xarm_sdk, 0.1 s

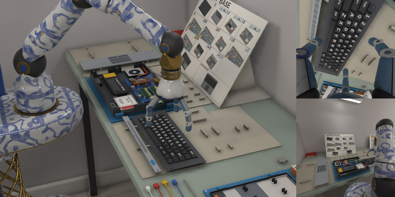R 434 -364 55, -1 1 -100, 99 -10 -1, 126, tips 0 -71 146, 61 35 147, -61 36 147. Base. Camera -69 -1615 832, 29 84 -46, 94 -34 -3
arm.set_servo_cartesian([433.9, -364.2, 55.3, -179.6, -0.6, 84.1])
arm.set_gripper_position(752)
arm.move_thumb(0.0, -70.9, 146.3)
arm.move_index(61.0, 35.5, 146.8)
arm.move_middle(-61.5, 35.6, 146.6)
base.move(0.0, 0.0, 0.0)

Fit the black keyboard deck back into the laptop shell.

arm.set_servo_cartesian([431.9, -375.6, 42.4, -179.7, -0.1, 89.0])
arm.set_gripper_position(754)
arm.move_thumb(0.0, -71.0, 146.3)
arm.move_index(60.9, 35.3, 146.6)
arm.move_middle(-61.2, 35.4, 146.7)
base.move(0.2, 0.0, 0.0)
